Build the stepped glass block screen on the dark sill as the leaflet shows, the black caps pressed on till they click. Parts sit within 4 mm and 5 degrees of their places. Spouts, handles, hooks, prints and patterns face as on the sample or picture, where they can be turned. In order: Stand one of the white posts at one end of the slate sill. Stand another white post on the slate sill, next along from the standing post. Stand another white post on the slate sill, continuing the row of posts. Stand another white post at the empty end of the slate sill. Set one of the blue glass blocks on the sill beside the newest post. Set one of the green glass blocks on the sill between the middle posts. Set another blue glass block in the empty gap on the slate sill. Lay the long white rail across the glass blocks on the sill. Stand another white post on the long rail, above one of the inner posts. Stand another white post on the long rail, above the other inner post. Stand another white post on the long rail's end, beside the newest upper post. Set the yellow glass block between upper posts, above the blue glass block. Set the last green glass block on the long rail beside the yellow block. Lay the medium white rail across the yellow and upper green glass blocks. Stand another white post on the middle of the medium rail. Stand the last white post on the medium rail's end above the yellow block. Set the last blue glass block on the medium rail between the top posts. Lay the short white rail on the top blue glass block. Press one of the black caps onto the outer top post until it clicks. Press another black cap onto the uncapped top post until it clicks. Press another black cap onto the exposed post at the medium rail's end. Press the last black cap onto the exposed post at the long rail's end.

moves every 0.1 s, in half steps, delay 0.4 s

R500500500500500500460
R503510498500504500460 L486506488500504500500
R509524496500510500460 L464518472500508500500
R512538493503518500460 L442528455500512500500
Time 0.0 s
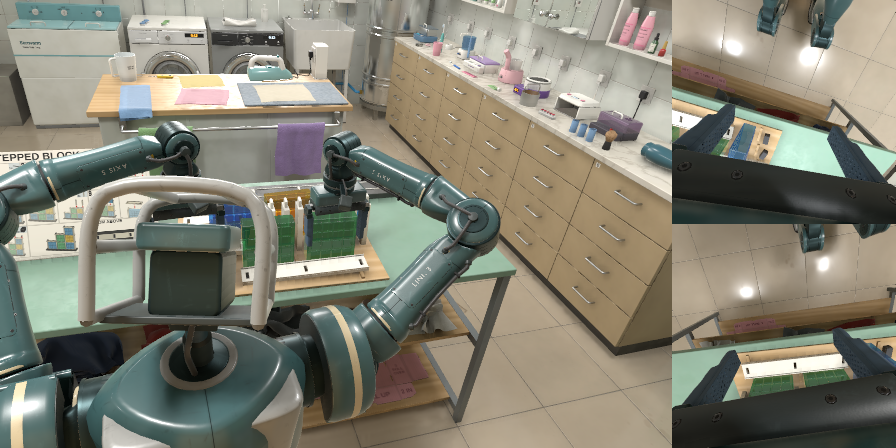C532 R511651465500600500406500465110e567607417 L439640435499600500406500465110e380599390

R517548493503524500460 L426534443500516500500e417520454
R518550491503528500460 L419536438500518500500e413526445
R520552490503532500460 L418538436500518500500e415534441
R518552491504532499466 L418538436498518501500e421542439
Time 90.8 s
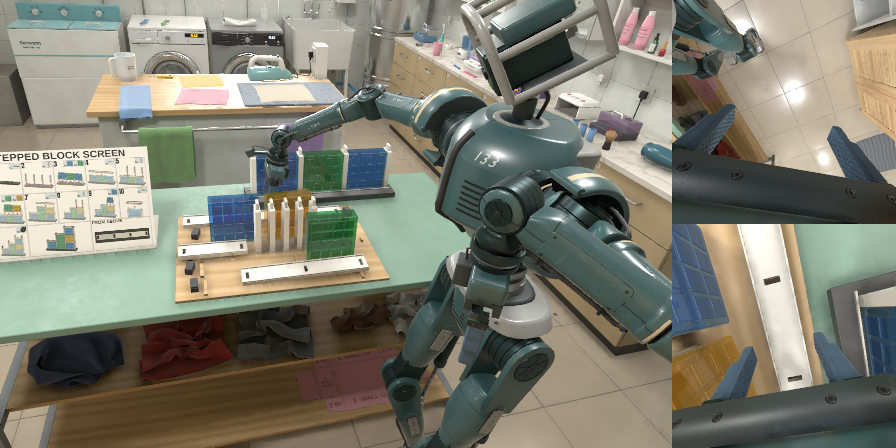C532 R455697582478597493473501596068e536607581 L559625373500600500465500407110e614593326

hold
hold
hold
hold
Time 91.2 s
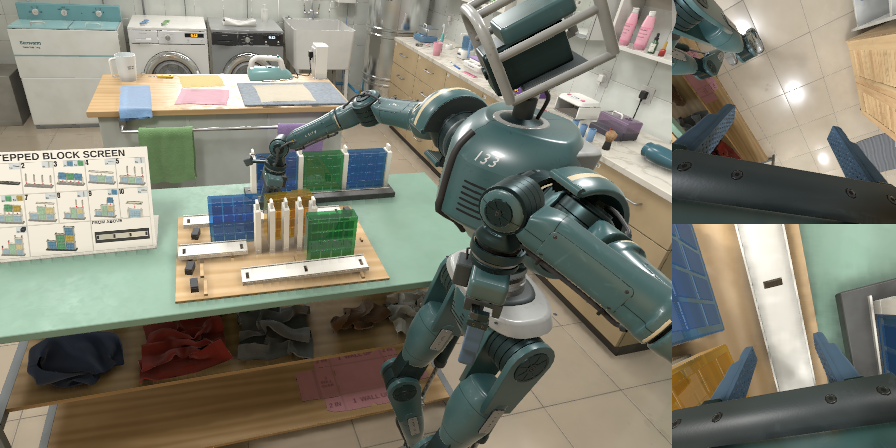C532 R454702582477597493473501596068e532611578 L559625373500600500465500407110e614593326

R500500503
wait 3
R502514499
R502528499
R500536500
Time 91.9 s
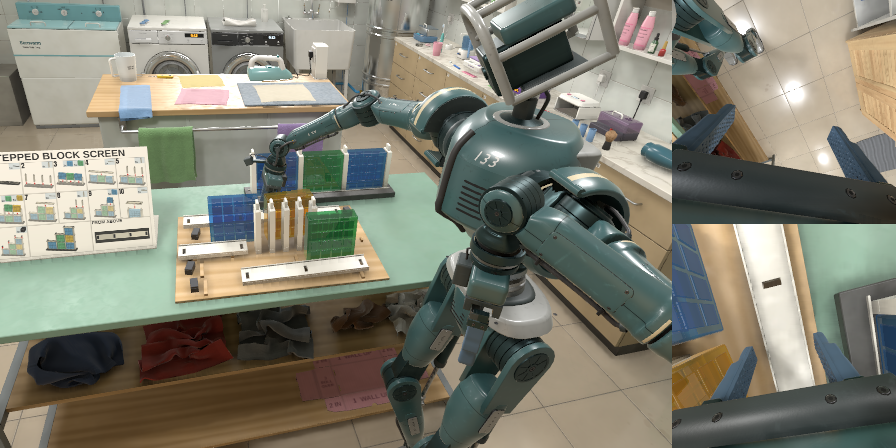C532 R454702582476597493473500596068e532611578 L559625373500600500465500407110e614593326

R500536500
R500530500
R500522500500500500460
R500514500500500500460
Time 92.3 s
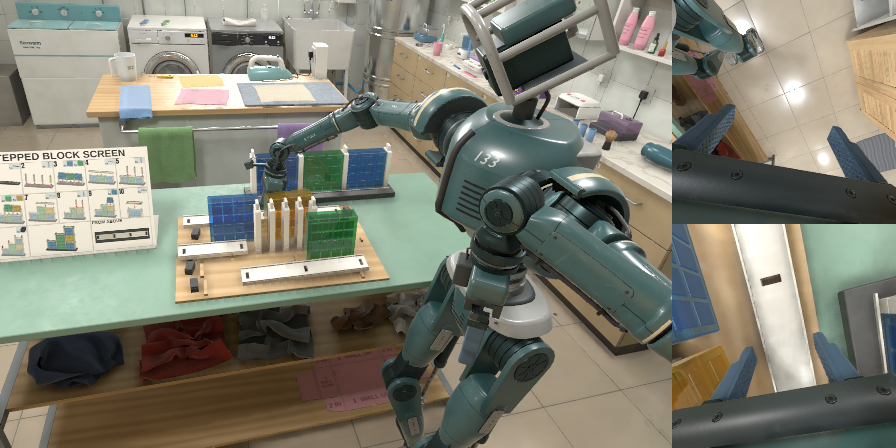C532 R455705582477597493473501596068e532613577 L559625373500600500465500407110e614593326

R500506500500500500460
R500502500500500500460
R500502500500500500490
R500502500500500500490
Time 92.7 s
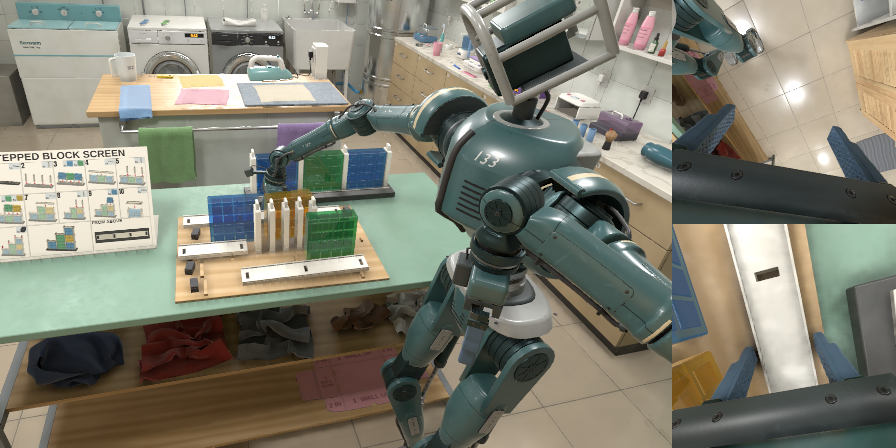C532 R455712582477597493473501596064e529617574 L559625373500600500465500407110e614593326

R500502500500500500490
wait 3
R500482500
R500462500
R501444502
R508434504
R519426516
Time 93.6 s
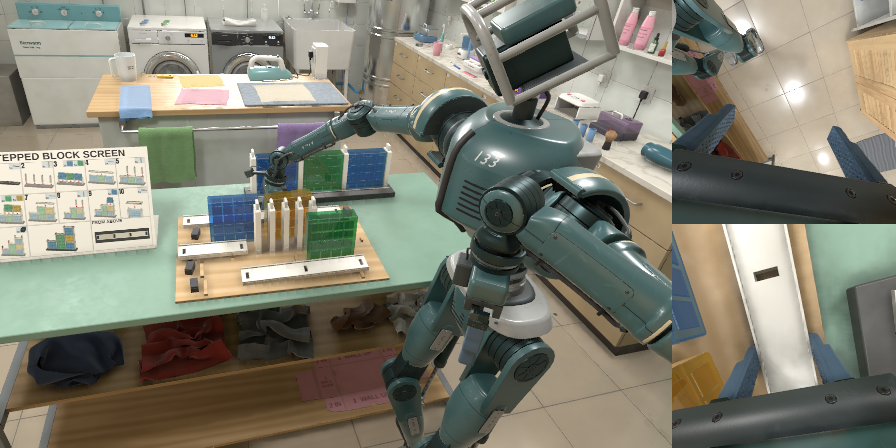C532 R454712582477597493473501596058e529617574 L559625373500600500465500407110e614593326

R531422525
R544418532
R551416539500498500500
R558416545
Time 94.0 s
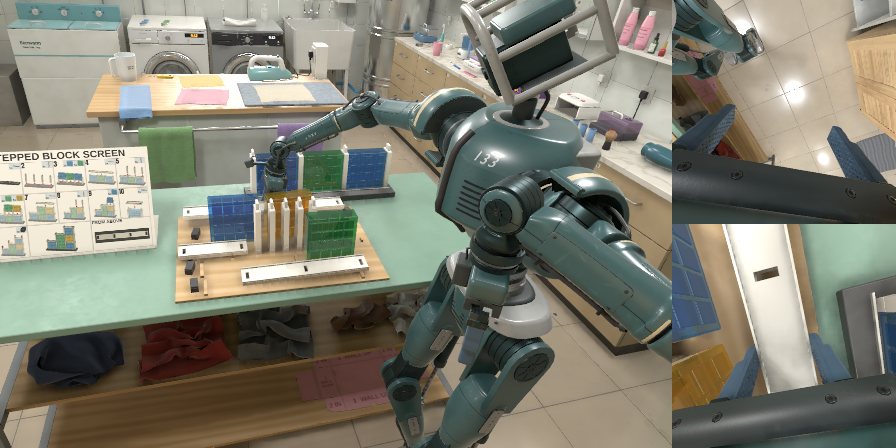C532 R455704582477597493473501596058e533611579 L559625373500600500465500407110e614593326

R558422545
R561426549
R561432552e567476513
R562440561500498500500
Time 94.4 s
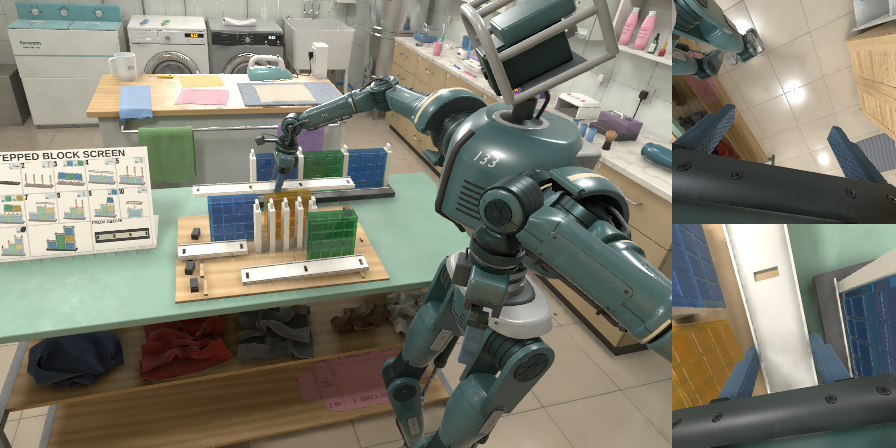C532 R464685590477597493473500596058e546601586 L559625373500600500465500407110e614593326

R564450570
R562464578
R562478584500500500500
R556492583
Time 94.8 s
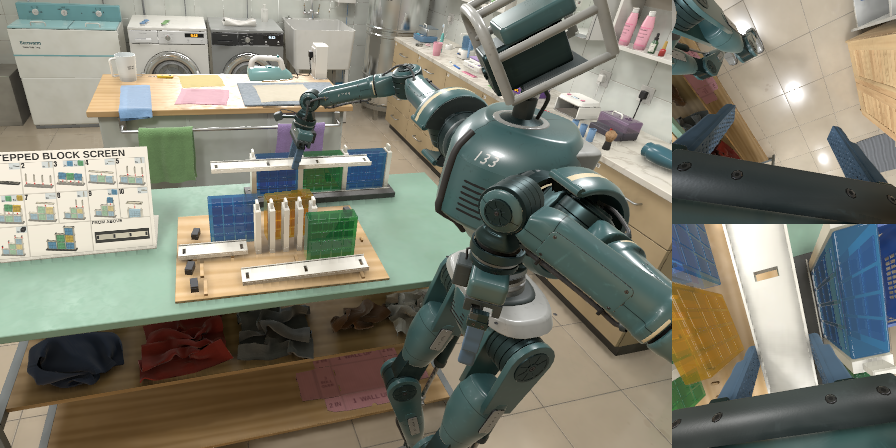C532 R477669601477597493472500596058e561593590 L559625373500600500465500407110e614593326

R551498579500500500500
R539504560
R523508538
R510506517
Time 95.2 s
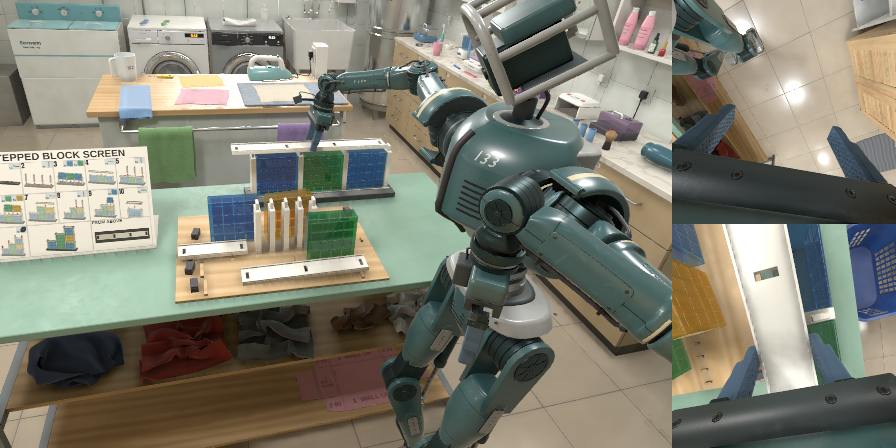C532 R491661618477597492471501596058e570590591 L559625373500600500465500407110e614593326

hold
hold
hold
R500500500
